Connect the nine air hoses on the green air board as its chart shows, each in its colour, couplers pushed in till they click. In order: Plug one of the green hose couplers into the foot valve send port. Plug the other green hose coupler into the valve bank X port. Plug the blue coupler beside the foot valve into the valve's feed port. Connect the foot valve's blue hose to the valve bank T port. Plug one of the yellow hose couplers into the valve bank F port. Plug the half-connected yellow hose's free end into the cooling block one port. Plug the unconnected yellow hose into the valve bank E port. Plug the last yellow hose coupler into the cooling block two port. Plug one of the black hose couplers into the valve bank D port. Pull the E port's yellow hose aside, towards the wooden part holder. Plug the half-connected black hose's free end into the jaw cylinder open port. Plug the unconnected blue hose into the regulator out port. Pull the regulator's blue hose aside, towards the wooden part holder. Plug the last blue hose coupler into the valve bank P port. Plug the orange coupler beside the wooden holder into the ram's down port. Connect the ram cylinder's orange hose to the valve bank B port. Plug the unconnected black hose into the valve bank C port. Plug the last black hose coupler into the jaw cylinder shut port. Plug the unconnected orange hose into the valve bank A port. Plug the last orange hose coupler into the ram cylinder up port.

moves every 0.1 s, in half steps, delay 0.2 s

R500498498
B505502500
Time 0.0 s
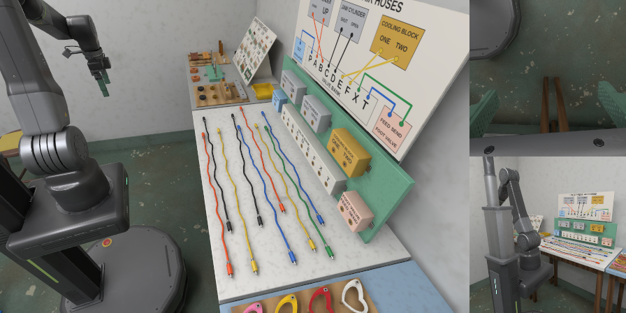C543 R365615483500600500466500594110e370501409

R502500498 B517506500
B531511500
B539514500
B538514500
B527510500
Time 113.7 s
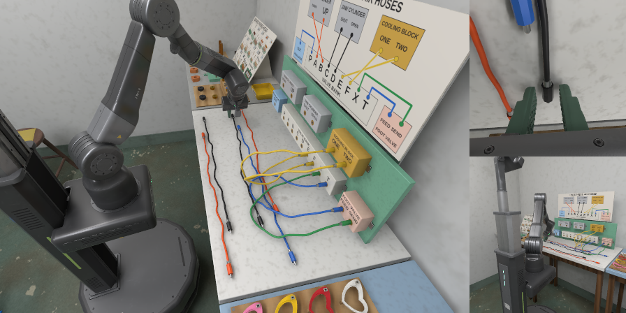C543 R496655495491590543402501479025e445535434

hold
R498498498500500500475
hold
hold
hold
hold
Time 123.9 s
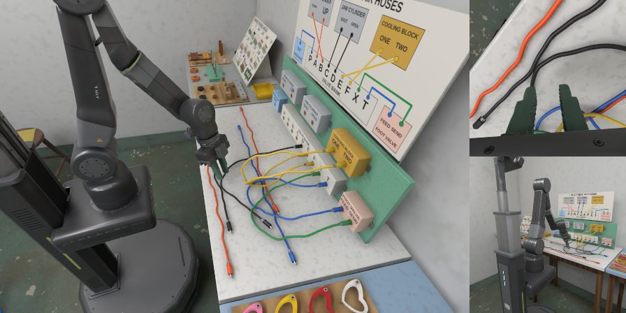C543 R489644386525596485556498583025e423513392

R541516465502518502500
R526522480500510502500
R510516492500504500500
hold
hold
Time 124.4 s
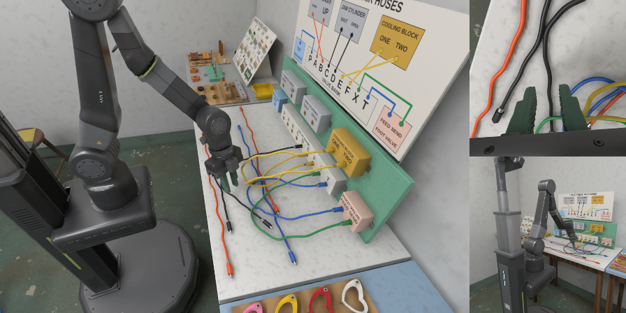C543 R497647376519597483569499572025e433516391

hold
R504504501500500502500
R506512499
R507520497498500502500
R507522497498500502500
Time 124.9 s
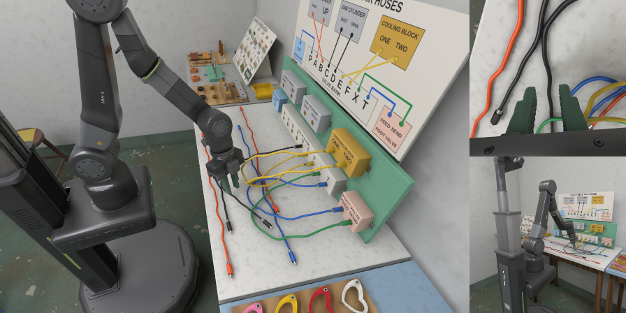C543 R498648376519597484570499572025e435517391

R505518497
R503514496
R500514498
R500514498
R500512498
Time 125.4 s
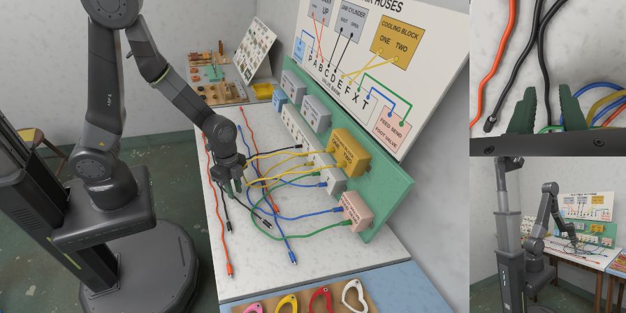C543 R500653375518597483570500572025e441519392

R502510498
R500506498
hold
hold
R498498500500500500475
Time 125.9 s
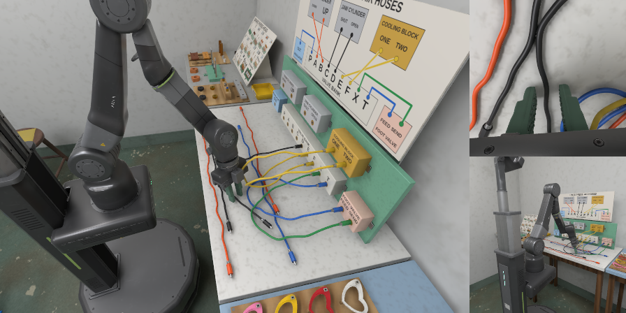C543 R500656375518597483570500572025e444520392

hold
hold
hold
hold
hold
hold
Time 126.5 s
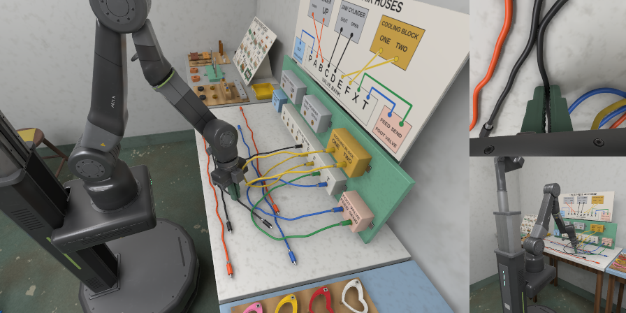C543 R500656375518597483570500572005e443520392

hold
R492484509500502500500
R484470522500504500500
R468464541500510500500
R458464556500514500500
R454466565500514500500
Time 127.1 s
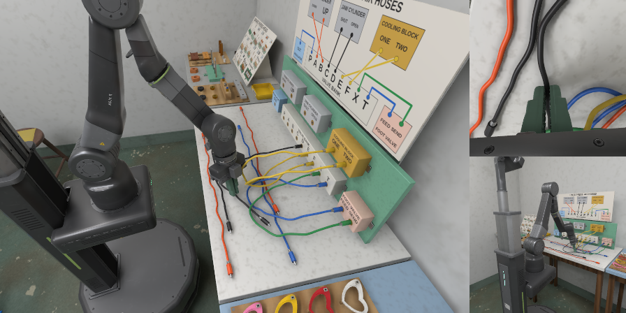C543 R497651379517597482572500569005e437517394

R455468569500514500500
R459466574502514500500
R461464574502512502500
R465460573502508502500
R471456572500506500500
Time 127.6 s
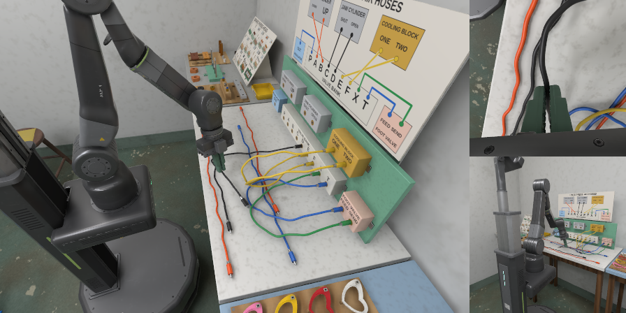C543 R485642398515597479581500559005e421513398

R479452573500502500500
R483448572502496500500
R491446572502490500500
R496444570500482502500
R502448567500472502500
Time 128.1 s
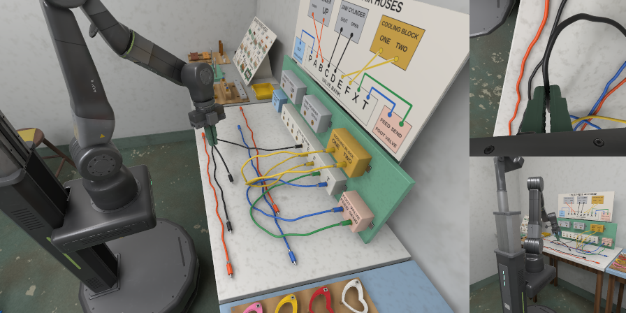C543 R480628418515597480580500560005e410511397

R508454560502466500500
R510462548502464500500
R511470541500462500500
R512480535500462500500
R515488531500462500500
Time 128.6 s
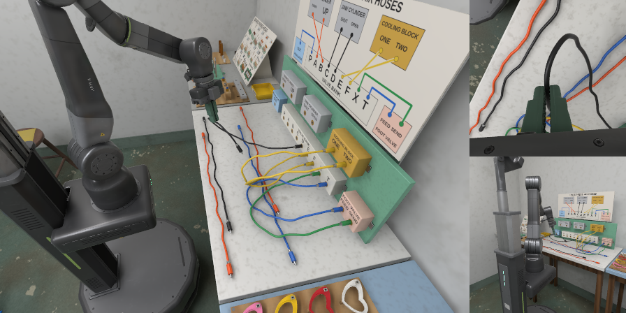C543 R482617433520597485558500581005e407510397

R516494527502462500500
R516498525502462500500
R516504523500462500500
R516512523500462500500
R519520522500462500500
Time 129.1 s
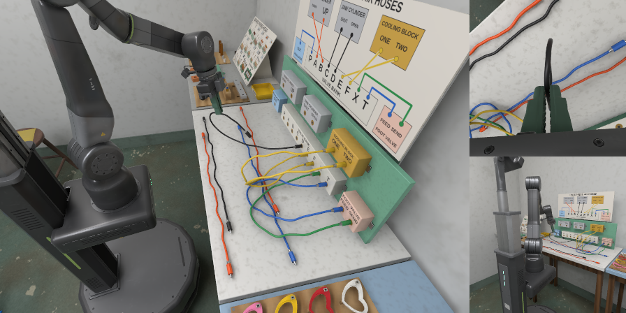C543 R486616441524597493526500597005e409511399

R521528520502462500500
R521538520502462500500
R523548520500462498500
R523560518500464498500
R523570518500464500500
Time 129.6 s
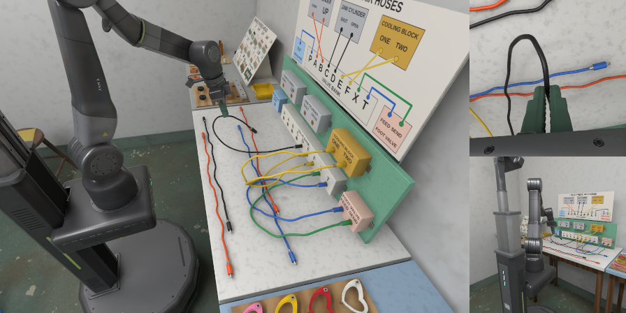C543 R492625447525597502490500599005e416513405

R525578517500466500500
R524580514500468500500
R518576511502474500500
R513568508502482500500
R508554503500490498500
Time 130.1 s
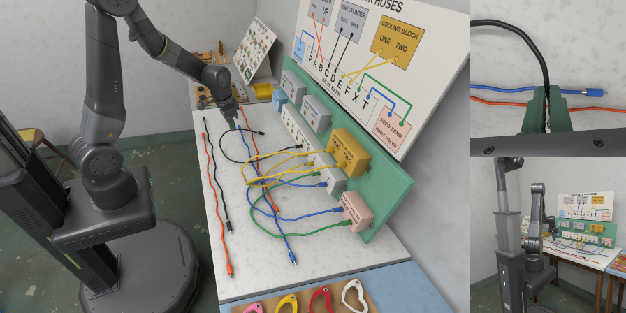C543 R498646451522597509460500592005e431520417

R504538501500494498500
R500518500
hold
hold
hold
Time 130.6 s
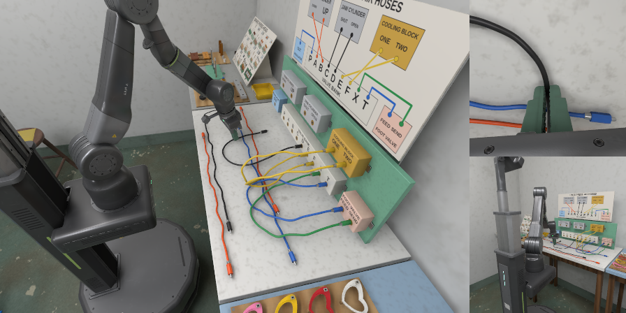C543 R499655452522597511455500589005e436524422

hold
R498498498
hold
hold
R498500498500500500520
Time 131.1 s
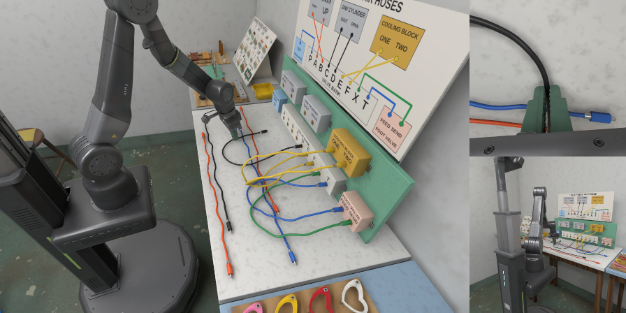C543 R499655452522597511455500589005e436524421

hold
hold
hold
hold
hold
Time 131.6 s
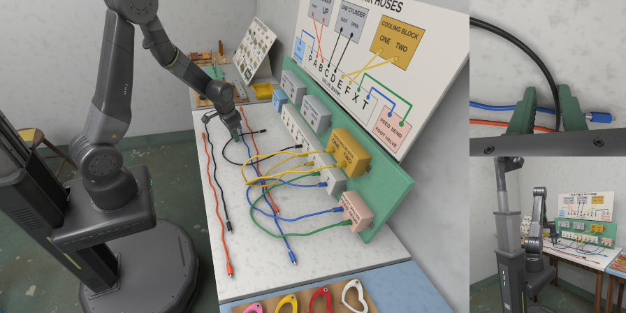C543 R499655452522597511455500589025e436524421

R498496498
R500482500
R508464503501500496500
R528454513504500490500
R548454525506502487500
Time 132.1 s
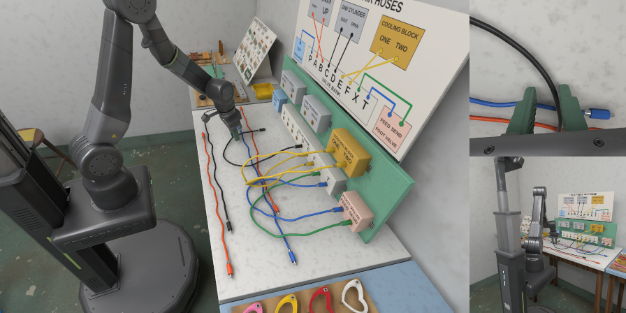C543 R500651452523597511455500589025e435523420

R565466534509502485500
R573478537509500483500
R569488536507500485500
R559496533506500489500
R546502524503500492500
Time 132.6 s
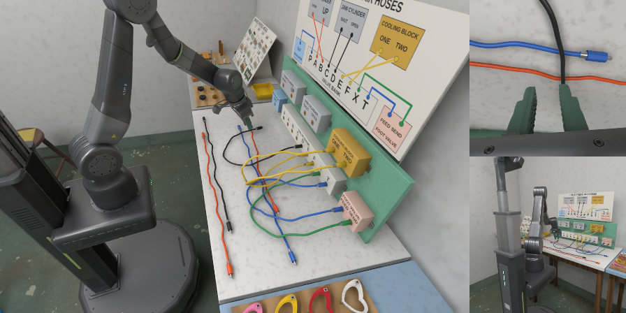C543 R517644461536592517456500590025e438525421

R532506516
R515502509
R504500503502500498500
hold
hold
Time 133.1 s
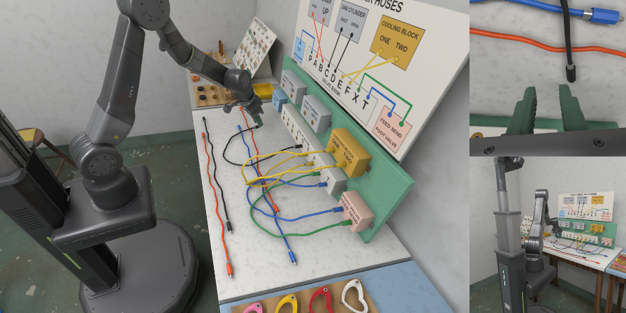C543 R524645465539590519456500590025e442528424

hold
hold
hold
hold
hold
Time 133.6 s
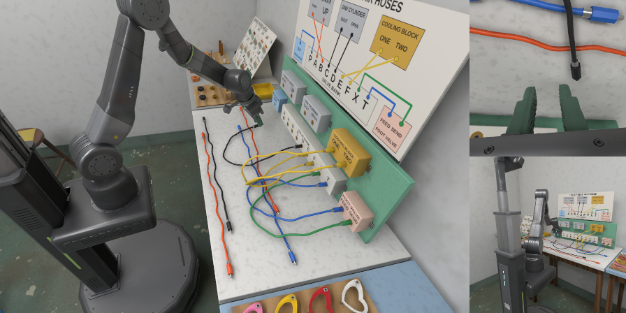C543 R524645465539590519456500590025e442528424

hold
hold
hold
hold
hold
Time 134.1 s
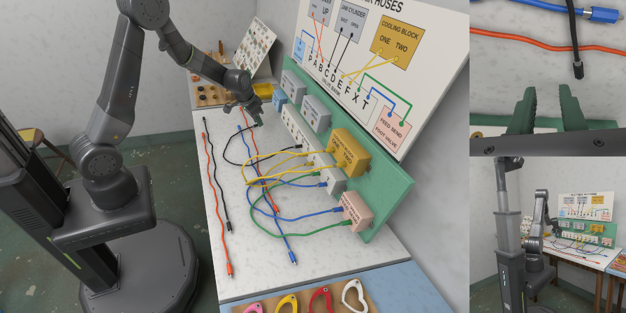C543 R524645465539590519456500590025e442528424

hold
hold
hold
hold
hold
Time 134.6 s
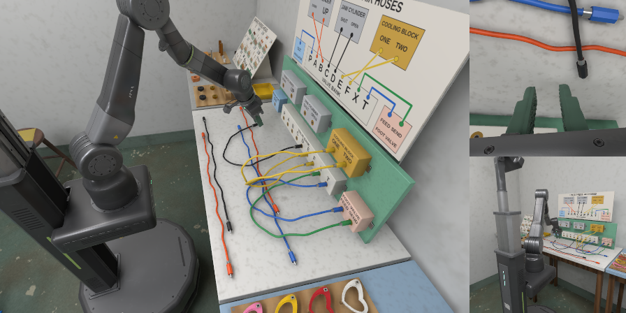C543 R524645465539590519456500590025e442528424

hold
R498498498
hold
hold
hold
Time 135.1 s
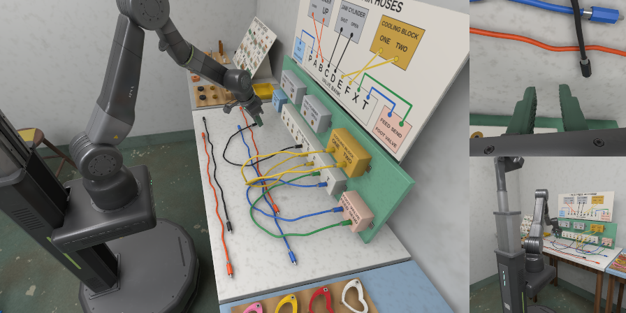C543 R524645465539590519456500590025e442528424

R486492510500498500500
R476486522500494500500
R469488527500486500500
R470494523500478500500
R474496522500474500500
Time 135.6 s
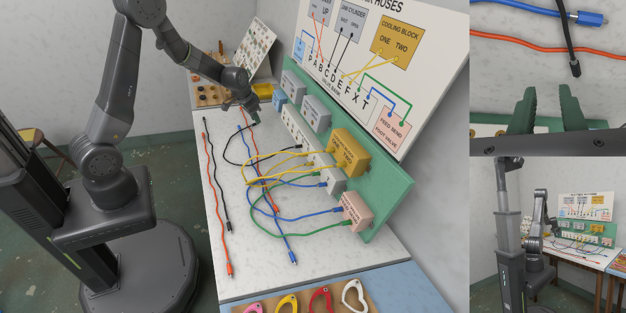C543 R520643469538590521451500587025e439527424

R476498518500476500500
R485506514500482500500
R494512511500488500500
R499510506
hold
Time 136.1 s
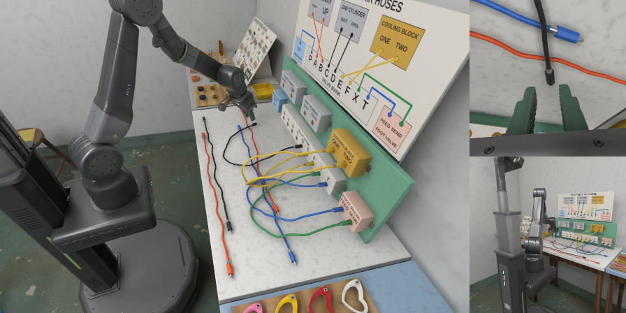C543 R516644474533590527436500577025e438527425

hold
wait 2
R505514505
R512530510502500500500
R516534513
R513530508
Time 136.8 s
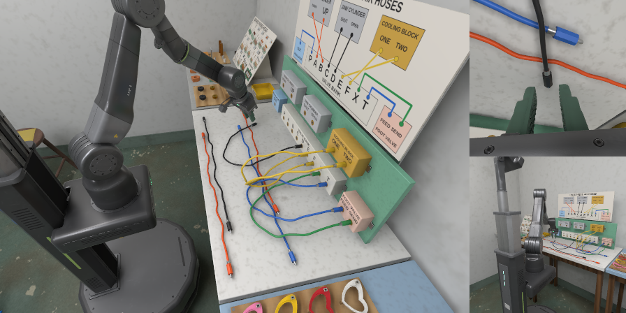C543 R517647475533590528436500576025e441529428

R507522505
R505516505
R506512503
R504510503
R502508500
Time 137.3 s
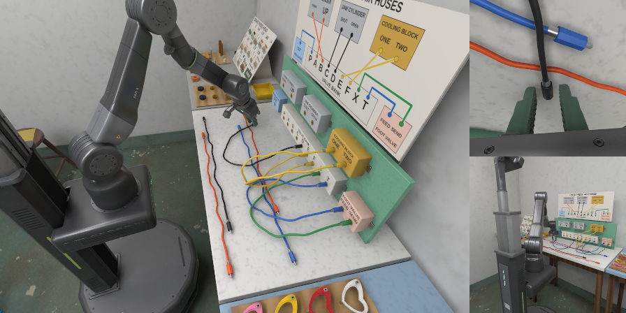C543 R520654478533590528436500576025e445533431

R500504500
hold
hold
R498498498500500500475
hold
hold
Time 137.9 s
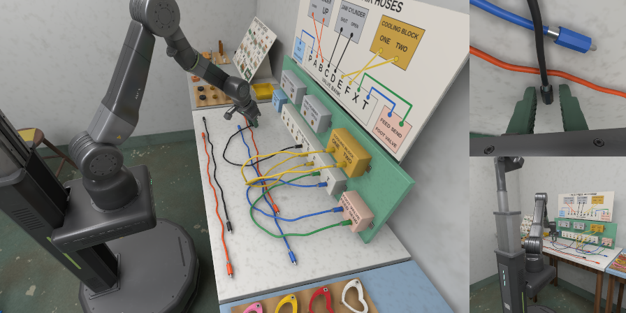C543 R520656478533590528436500576025e446534432

hold
hold
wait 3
R504478490500502498500
R508458479500508498500
R516444454502516498500
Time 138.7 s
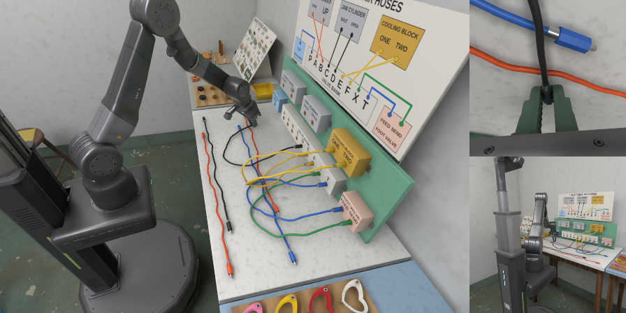C543 R520655478533590528436500577012e445533431

R526438435502524498500
R532436422503528496500
R531438416501530496500
R528438411501526494500
R527440413501522492500
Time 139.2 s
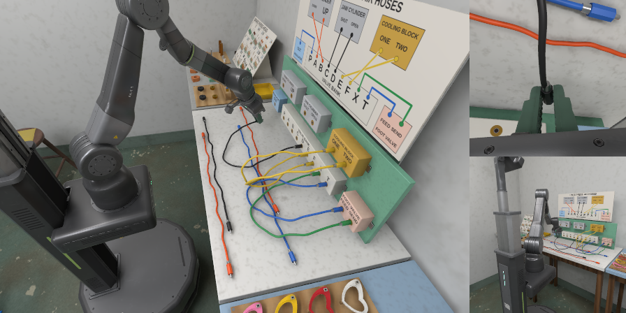C543 R527640463540589523451499587012e441525419

R530446412503518494500
R536452411501514496500
R542454412500510498500
R542456412500508500500
R540452414498508500500
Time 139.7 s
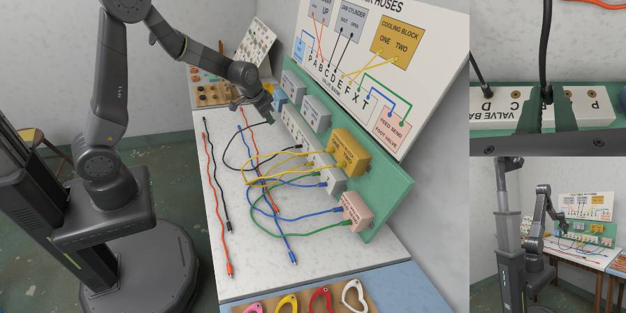C543 R536625439547586517467500595012e437520407

R537448417498510500500
R539450428500512498500
R543460443500512498500
R542478467498508498500
R538494490
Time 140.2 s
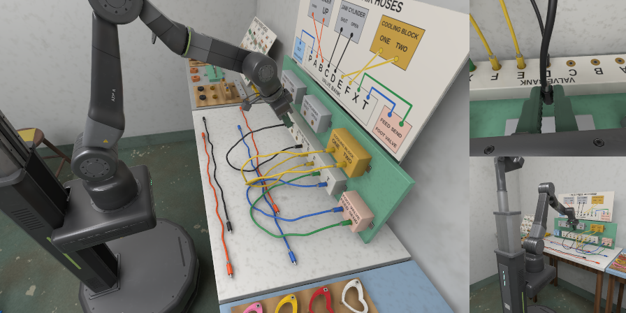C543 R547613418549586513476499597012e438519399

R522500500500502498500
hold
hold
hold
hold
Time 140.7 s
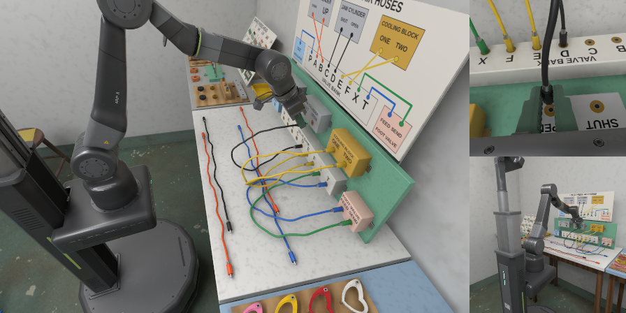C543 R554611415550586511479500598012e442520399

hold
hold
hold
R498500502
hold
R498498500
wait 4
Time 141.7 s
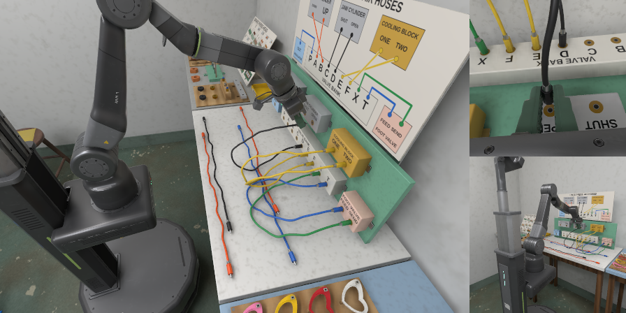C543 R554612416550586511479500598012e442520399

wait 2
R500498500
R504498501
R508498501
R510498504
R510498504
R510498502
R508498501
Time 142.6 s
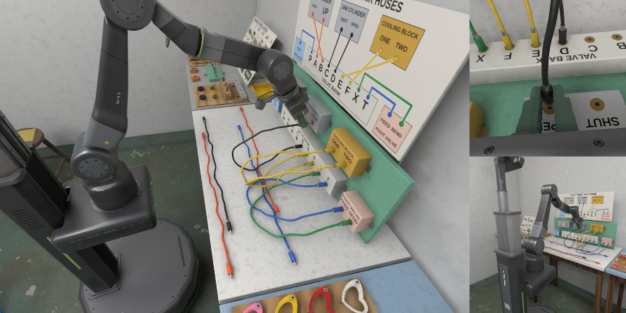C543 R556612416550586511479500598012e444521400

R508498501
R510498502
R510498502
R511500504
R513500504
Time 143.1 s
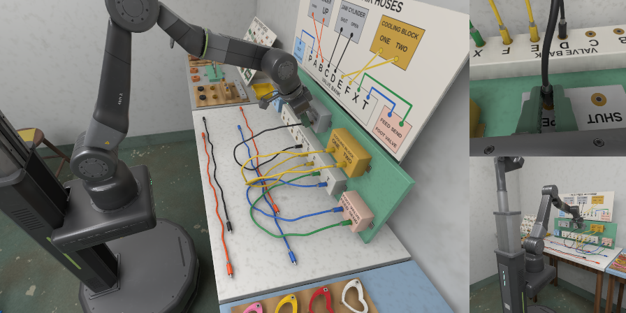C543 R558611417550586511479500598012e446523400

R498500500
hold
R496500499500500500500
hold
hold
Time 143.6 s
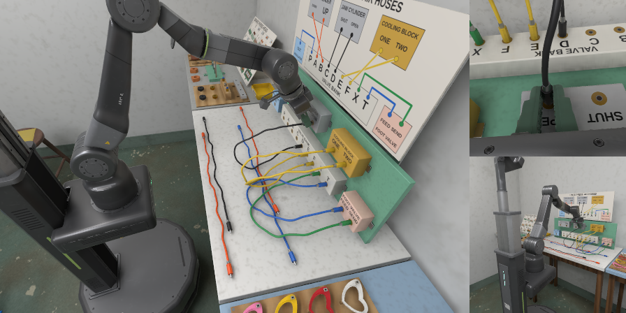C543 R559611417550586511479500598012e446523400

hold
R500500500
R504500501500498500500
R508500501
R513500504
R517500505
R521500506
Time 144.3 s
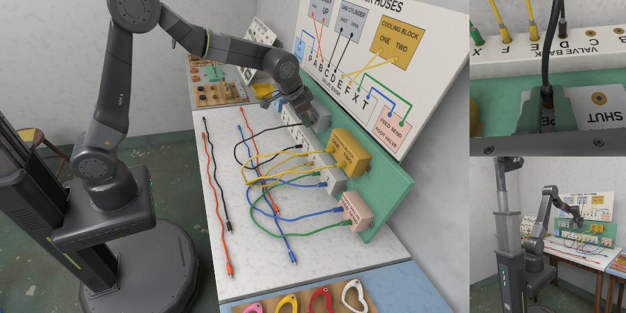C543 R559611417549586511478500598012e447523401

R523500506
R500500500500500500500
R502500500500500498500
hold
hold
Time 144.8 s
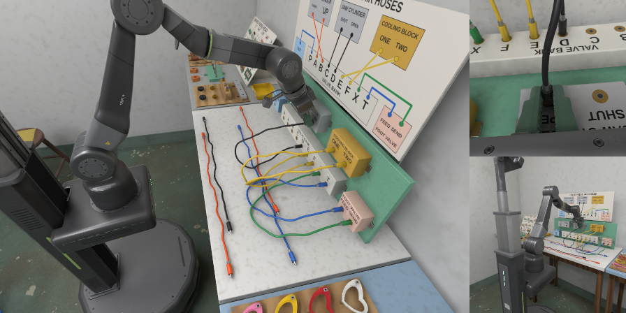C543 R560611417549587511479500598012e447524401

hold
hold
R498498500
hold
hold
hold
hold
R498498500500500500513
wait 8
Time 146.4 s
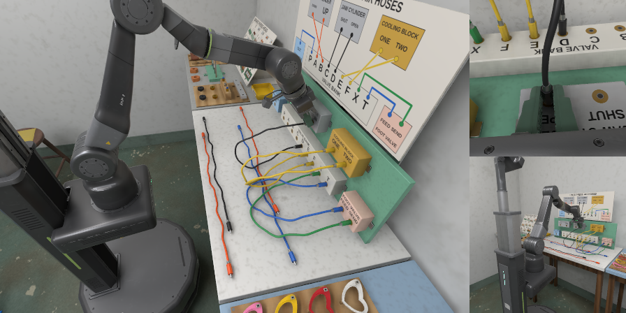C543 R560611417549586511479500598018e447523401

hold
R496490499500498500500
R488472500500494498500
R475460504500488498500
R461462511500476500500
R455478523498468502500
